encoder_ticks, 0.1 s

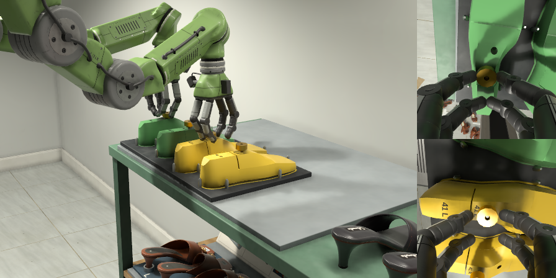R joints -16 25 16 72 114 149 123, 567 -73 104, 0 -7 -100, 98 18 -1, 33, tips 19 -24 147, 18 24 147, -18 24 147, -18 -24 147. L joints -2 6 58 40 129 138 -134, 556 179 107, -7 -1 -100, 11 -99 0, 23, tips 18 19 147, 18 -20 147, -18 -7 142, -18 7 142. Torso joints 802. Base. Camera -124 -1114 474, 52 80 -29, 84 -54 0
1863,2334,2224,2867,3350,3749,3448,33,19,-24,147,18,24,147,-18,24,147,-18,-24,147,2025,2121,2707,2498,3510,3613,526,23,18,19,147,18,-20,147,-18,-7,142,-18,7,142,802,0,0,2048

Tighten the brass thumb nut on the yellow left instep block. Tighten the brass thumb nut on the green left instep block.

1863,2334,2224,2867,3350,3748,3449,33,19,-24,147,18,24,147,-18,24,146,-18,-24,147,2025,2138,2650,2558,3511,3639,804,25,18,21,147,18,-22,146,-18,-9,142,-18,9,142,802,0,0,2048
